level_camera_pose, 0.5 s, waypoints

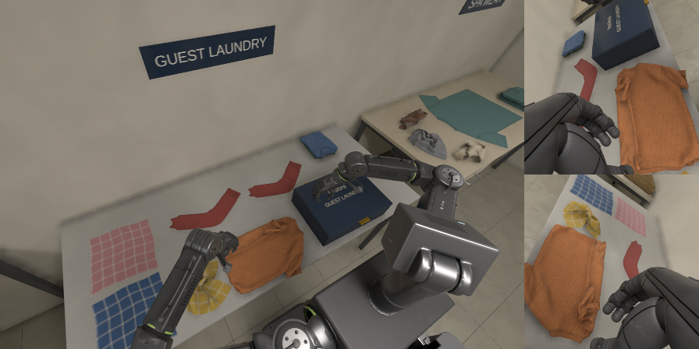R 285 784 533, 15 99 0, -99 15 -7, 26, tips 13 20 105, 18 59 105, 4 59 105, -10 59 102, -23 61 92. L -75 773 295, -9 99 -14, -54 -17 -82, 30, tips 13 -18 104, 18 -61 105, 3 -61 105, -11 -62 102, -23 -63 91. Base. Camera 1116, 4 77 64, 100 -5 0
R571696383515599500401515493026t500500500i500500500m500500500r500500500l500500500 L481693324491599486446483418030t500500500i500500500m500500500r500500500l500500500 B500500500

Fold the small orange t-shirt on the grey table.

R541736392502600500406502467027 L486719320496599487469486406031
